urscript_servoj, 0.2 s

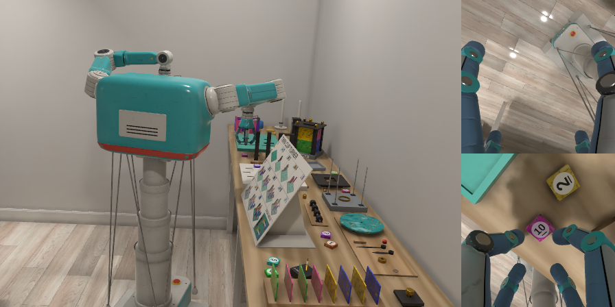R joints 83 51 -93 76 -81 69 25, 546 -280 81, 1 1 -100, -97 -26 -1, 42, tips 0 -28 123, 28 0 123, 0 28 123, -28 0 123. L joints 96 47 -67 112 -75 95 -8, 378 109 277, 1 0 -100, -5 -100 0, 126, tips 0 73 123, 73 0 123, 0 -73 123, -73 0 123. Torso joints 469. Base. Camera -1600 -657 665, 94 20 -29, 22 -97 6
servoj([1.4518, 0.8980, -1.6287, 1.3335, -1.4157, 1.2064, 0.4292]) # right
rq_move(169) # right
set_thumb([0.000, -0.028, 0.123]) # right
set_index([0.028, 0.000, 0.123]) # right
set_middle([0.000, 0.028, 0.123]) # right
set_ring([-0.028, 0.000, 0.123]) # right
servoj([1.6717, 0.8283, -1.1701, 1.9477, -1.3071, 1.6522, -0.1324]) # left
rq_move(0) # left
set_thumb([0.000, 0.073, 0.123]) # left
set_index([0.073, 0.000, 0.123]) # left
set_middle([0.000, -0.073, 0.123]) # left
set_ring([-0.073, 0.000, 0.123]) # left
set_torso([0.469])
set_base([0.000, 0.000, 0.0000])

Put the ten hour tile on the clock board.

servoj([1.3940, 0.8627, -1.6412, 1.2960, -1.4463, 1.1510, 0.4224]) # right
set_index([0.029, 0.000, 0.123]) # right
set_middle([0.000, 0.029, 0.123]) # right
set_base([0.000, 0.000, 0.0001])
